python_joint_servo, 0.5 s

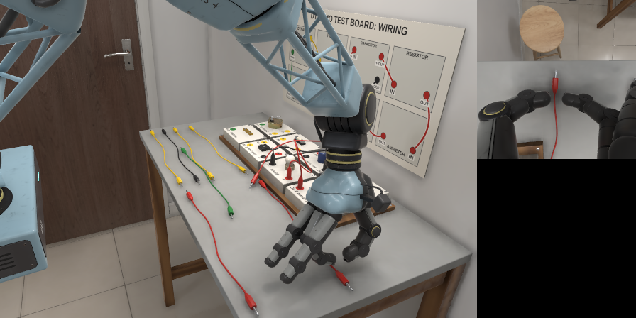R joints 59 50 54 105 116 -64 33, 641 -291 36, -10 -25 -96, -99 12 8, 17, tips 0 -22 158, 30 124 158, 0 19 160, -30 123 159. Torso joints 479. Camera 241 -652 503, 42 79 -46, 89 -46 0
arm.servo_j([1.023, 0.876, 0.946, 1.840, 2.026, -1.120, 0.577])
arm.gripper.move(0.017)
arm.move_thumb(0.000, -0.022, 0.158)
arm.move_index(0.030, 0.124, 0.158)
arm.move_middle(0.000, 0.019, 0.160)
arm.move_ring(-0.030, 0.123, 0.159)
torso.move(0.479)

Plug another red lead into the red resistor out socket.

arm.servo_j([1.021, 0.910, 0.910, 1.837, 1.988, -1.088, 0.585])
arm.move_thumb(0.000, -0.021, 0.158)
arm.move_index(0.030, 0.125, 0.157)
arm.move_middle(0.000, 0.020, 0.160)
arm.move_ring(-0.030, 0.125, 0.156)
